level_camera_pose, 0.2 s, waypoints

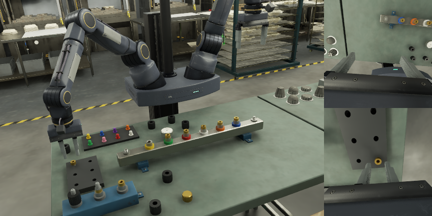R -370 545 850, 0 100 1, -94 0 -35, 33. L 350 251 1142, 0 100 0, -94 0 -35, 110. Base. Camera 1437, -3 41 91, 100 7 0
R408636462500600501406500465033 L588563535500600500406500465110 B500500500

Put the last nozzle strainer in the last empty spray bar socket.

R407640462 L587563535500600500406500465110
